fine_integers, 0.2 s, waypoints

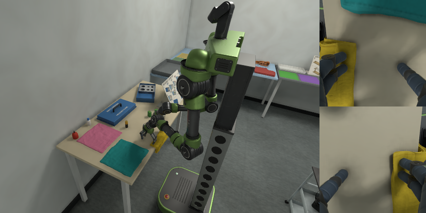R 379 -91 19, -1 0 -100, -100 4 1, 86, tips 0 -52 146, 12 53 147, -12 51 147. L 380 84 19, 0 0 -100, 100 1 0, 86, tips 0 51 146, 12 -52 147, -12 -51 147. Base. Camera -72 979 1014, 32 -77 -56, -91 -42 6
37949,-9091,1856,21768,-22549,-59,8624,0,-5176,14565,1151,5252,14689,-1152,5063,14655,38021,8390,1862,-22071,-22338,52,8578,0,5138,14582,1152,-5187,14656,-1152,-5113,14690,0,0,0

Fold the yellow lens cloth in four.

39502,-9125,1716,21851,-22618,108,8567,0,-5242,14555,1152,5056,14738,-1151,5067,14674,39729,8419,1728,-22102,-22367,-24,8446,0,5192,14578,1152,-5015,14670,-1151,-5009,14600,8,-52,-1
